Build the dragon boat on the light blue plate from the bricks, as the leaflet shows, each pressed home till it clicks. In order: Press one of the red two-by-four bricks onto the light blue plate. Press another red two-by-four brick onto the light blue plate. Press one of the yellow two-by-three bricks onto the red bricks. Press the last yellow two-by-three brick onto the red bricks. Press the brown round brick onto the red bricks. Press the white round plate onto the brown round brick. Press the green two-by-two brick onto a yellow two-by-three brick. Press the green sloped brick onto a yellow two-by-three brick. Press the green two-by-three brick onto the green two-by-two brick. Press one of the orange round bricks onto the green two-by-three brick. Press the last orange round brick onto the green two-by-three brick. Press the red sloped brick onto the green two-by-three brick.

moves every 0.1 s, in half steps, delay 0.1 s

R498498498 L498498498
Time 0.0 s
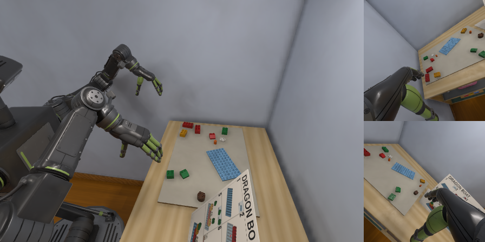C532 R471600360500600500600500502096t515488623i521606624m504606625r487607622l472604602e436577287 L462594467500600501400500499096t515512623i521394624m504394625r487393622l472396602e390592503

R498496498 L498494498
R498486498e500488500 L498486498e500488500
R498474498e500476500 L498474498e498476502
R498464498e500464500 L496464497e498466502
R496456497e500458500 L496454497e500460500
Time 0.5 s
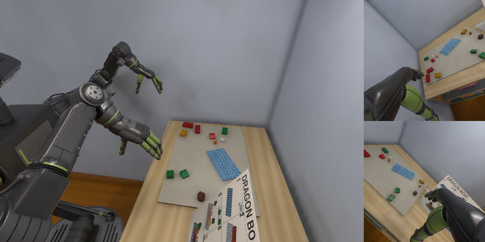C532 R471596360499600500600501502096t515488623i521606624m504606625r487607622l472604602e436574287 L462590467500600501400500499096t515512623i521394624m504394625r487393622l472396602e390589503

R496448497e500454502 L498446498e504454499
R498444498e499452504 L498444498e504454499
R498452500e500456502 L498452498e502458498
R498460500e500462500 L498460498e500462500
R498464498e502464500 L498462498e498464500
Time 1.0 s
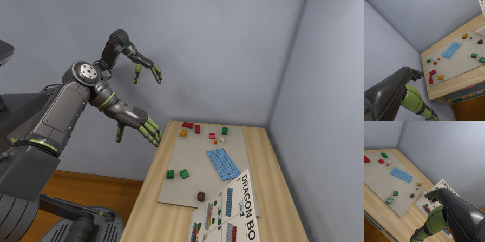C532 R471583360500600500600500502096t515488623i521606624m504606625r487607622l472604602e435562287 L462577467500600501400500499096t515512623i521394624m504394625r487393622l472396602e391577502

R498460498e500462500 L498458498e498460502
R496460497e500462500 L496458497e500462500
R496462497e500464500 L496460497e500464500
R498462498e500464500 L498462498e500464500
R498462498e500464500 L498462498e500464500
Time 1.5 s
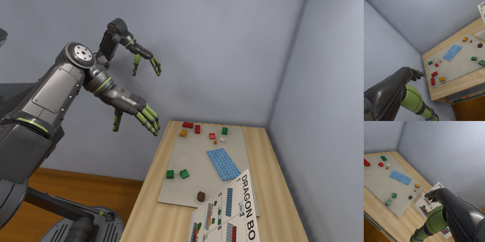C532 R471573360500600500600500502096t515488623i521606624m504606625r487607622l472604602e435552287 L462567467500600501400500499096t515512623i521394624m504394625r487393622l472396602e391567502

R498462498e502464500 L498462498e500464500
R498458498e502460500 L498458498e500460500
R498454498e500456500 L496452497e498456500
R496458497e500460500 L496456497e498460500
R496458497e500460500 L496456497e500462500
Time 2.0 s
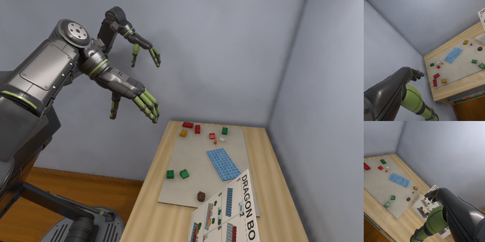C532 R471562360499600500600501502096t515488623i521606624m504606625r487607622l472604602e435541287 L462556467500600501400500499096t515512623i521394624m504394625r487393622l472396602e391556502

R496458497e500460500 L498460498e500462500
R498460498e502462500 L498460498e500462500
R498466498e502464500 L498464498e496462501
R498474498e502472498 L496474497e493468503
Re502486498 L496486497e494484499
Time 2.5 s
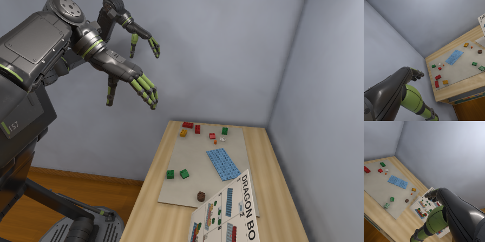C532 R471552360500600500600501502096t515488623i521606624m504606625r487607622l472604602e435530287 L462547467500600501400500499096t515512623i521394624m504394625r487393622l472396602e391546502

R496496497
R496498497
hold
hold
hold
B503500495
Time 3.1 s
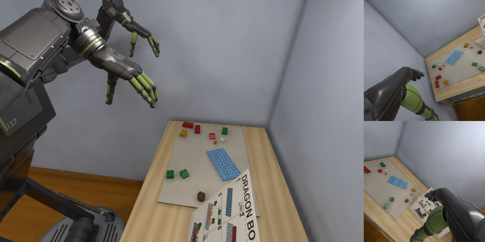C532 R471552360499600500600501502096t515488623i521606624m504606625r487607622l472604602e436528287 L462546467500600501400500499096t515512623i521394624m504394625r487393622l472396602e390544503

B510500482
B519500466
B527500452
B533500441
B537499434
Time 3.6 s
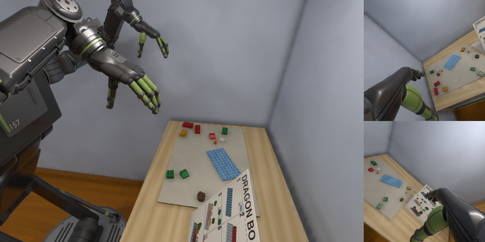C532 R475551350500600500600500493096t515488623i521606624m504606625r487607622l472604602e435528280 L476546457501600501400500508096t515512623i521394624m504394625r487393622l472396602e409543499

B540499430
B539499430
B536499435
B531499444
B524500456
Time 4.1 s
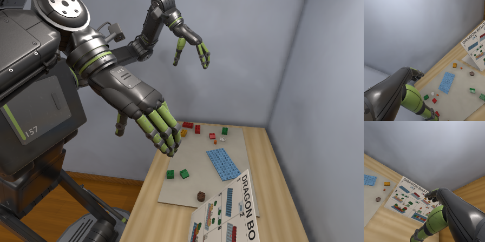C532 R488552318499600500595501468096t515488623i521606624m504606625r487607622l472604602e429528261 L516546422500600501405499533096t515512623i521394624m504394625r487393622l472396602e460543480

B516500470
B508500486
hold
hold
hold
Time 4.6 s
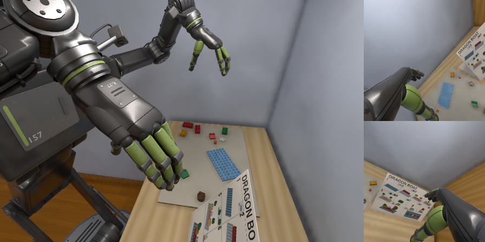C532 R489551306499600500591501459096t515488623i521606624m504606625r487607622l472604602e426528255 L527546406500600501409500541096t515512623i521394624m504394625r487393622l472396602e476543470

hold
hold
hold
hold
hold
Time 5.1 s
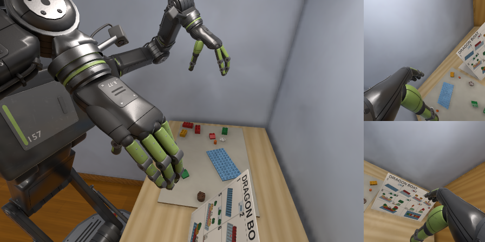C532 R489552306499600500591501459096t515488623i521606624m504606625r487607622l472604602e426528255 L527546406500600501409500541096t515512623i521394624m504394625r487393622l472396602e477543469

hold
hold
L498498498
Li501500500r500516501l500505502
Li502500500m501500500r500543492l502529507
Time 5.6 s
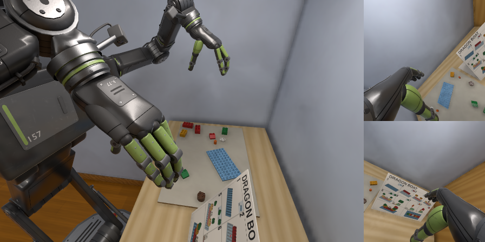C532 R489551306499600500591500459096t515488623i521606624m504606625r487607622l472604602e426528255 L527546406500600501409500541096t515512623i521394624m504394625r487393622l472396602e477543470

Li502500500m502500500r502561465l506557491
Lr503546448l507557463
Ll504530455
Ll500506469
Ll500500490
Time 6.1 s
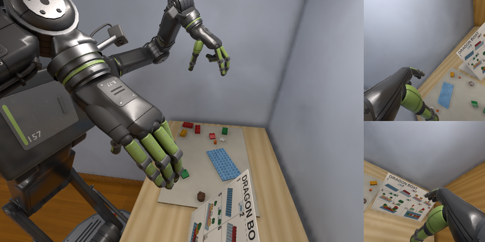C532 R489551306499600500591501459096t515488623i521606624m504606625r487607622l472604602e426528255 L527546406500600501409500541096t515512623i523394624m506394625r490460573l479462572e477544470

Lr500499496l501500496
hold
L498498498r500500498
L499502496500502500500r500500499l500500499
L501504492
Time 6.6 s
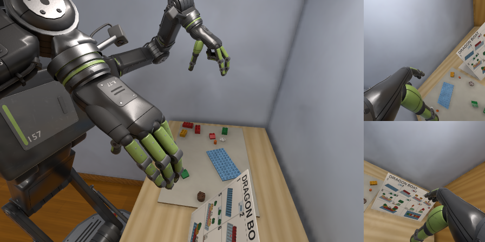C532 R489551306499600500591501459096t515488623i521606624m504606625r487607622l472604602e426528255 L527546406500600501409500541096t515512623i523394624m506394625r490460567l479461560e477544470

L503506490498504500500e507512495
L506508489e509516493
L508512489498506500500e509518493
L508514487496506499500e509516491
L508516485496506499500e507520495
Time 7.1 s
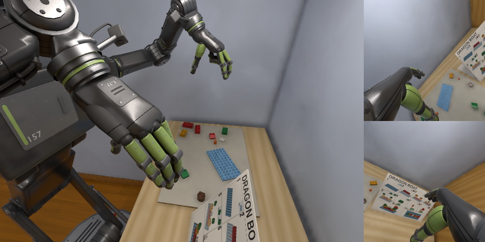C532 R489551306499600500591500459096t515488623i521606624m504606625r487607622l472604602e426528255 L529549404500600499411500545096t515512623i523394624m506394625r490460566l479461560e478546468

L510518485496506499500e509520493
Re502502500 L512522486496506499500e507526491
L514528486496506499500e507530491
L514530486494506499500e505534493
L514532488492506501500e505538491
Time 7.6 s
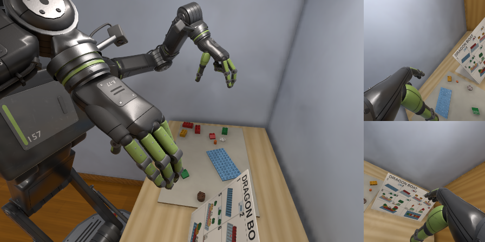C532 R489551306499600500591500459096t515488623i521606624m504606625r487607622l472604602e426529255 L533555400500600496413502550096t515512623i523394624m506394625r490460566l479461560e480553466

L513536492492506501500e501538494
L515540494492504501500e499540494
L516544498492502501500e497544493
L516548502492500501500e493550495
L515550506492500501500e488550498
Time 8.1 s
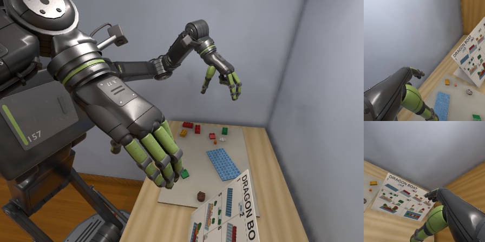C532 R489551306499600500591500459096t515488623i521606624m504606625r487607622l472604602e426528255 L538566398498599488416505553096t515512623i523394624m506394625r490460566l479461560e480564465

L514552514492498501500e484548500
L513556520492496501500e477550503
L510560528494494501500e473550504
L509562534496492501500e471548506
L508564540496492501500e467546507
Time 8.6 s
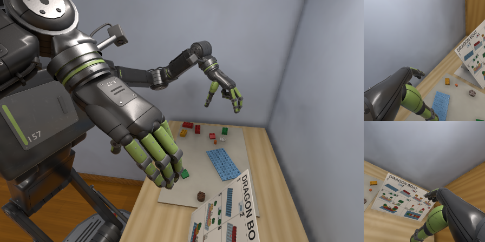C532 R489551306499600500591500459096t515488623i521606624m504606625r487607622l472604602e426529255 L542582403498598481414508551096t515512623i523394624m506394625r490460566l479461560e474577466

L505564549498490502500e462544509
L500564557498488502500e458540510
L497564562500486502500e454534513
L492564566502486502500e451528515
L490560571504486501500e451526515
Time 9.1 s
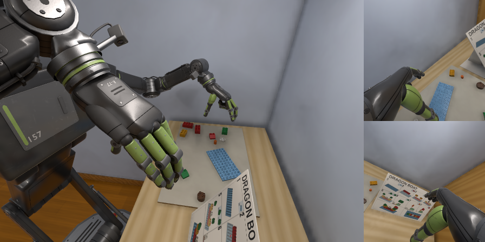C532 R489551306499600500591501459096t515488623i521606624m504606625r487607622l472604602e426529255 L544599417498597477409508542096t515512623i523394624m506394625r490460566l479461560e463588469

L485558577506484501500e449522515
L481554578508484501500e449516517
L478548580510486501500e451508517
L476544579510486501500e453506515
L474538579510486501500e455502516
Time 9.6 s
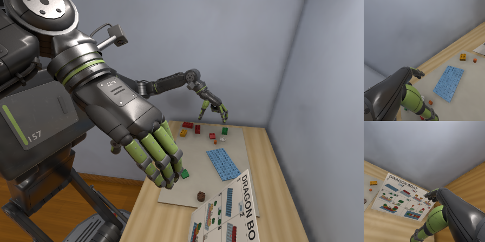C532 R489551306499600500591501459096t515488623i521606624m504606625r487607622l472604602e426529255 L540615438500598482404505529096t515512623i523394624m506394625r490460566l479461560e449594473

L471532575510488501500e457500516
L471526573512488502500e460498514
L472522569512490502500e462496513
L473516561510492499500e466492513
L474514555510492499500e470492512
